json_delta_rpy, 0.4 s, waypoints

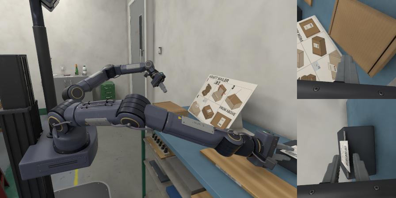R 767 -625 80, 94 -24 -23, -24 -1 -97, 24. L 647 78 160, 26 -67 -70, -25 65 -72, 0. Base. Camera 159 -932 406, 33 91 -26, 94 -34 0

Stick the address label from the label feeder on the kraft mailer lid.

{"right": {"position": {"x": -0.2, "y": -0.1, "z": -0.5}, "rotation": {"roll": 0.1, "pitch": 0.0, "yaw": -0.2}, "grip": 0.00}, "left": {"position": {"x": -0.4, "y": 0.6, "z": 0.0}, "rotation": {"roll": -0.1, "pitch": 0.0, "yaw": 0.0}}, "base": {"forward": 0.1, "left": -0.2, "turn_left": 0.0}}
